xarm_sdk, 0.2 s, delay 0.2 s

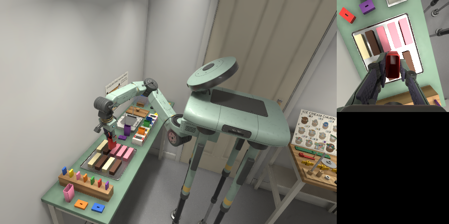R 592 133 186, -6 -20 -98, -95 32 0, 25. Base. Camera 144 909 947, 16 -83 -53, -95 -27 14
arm.set_servo_cartesian([591.5, 132.9, 185.7, -179.7, -11.8, -108.7])
arm.set_gripper_position(178)
base.move(0.0, 0.0, 0.0)

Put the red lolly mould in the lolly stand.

arm.set_servo_cartesian([569.2, 72.1, 179.6, -179.6, -12.2, -126.8])
arm.set_gripper_position(150)
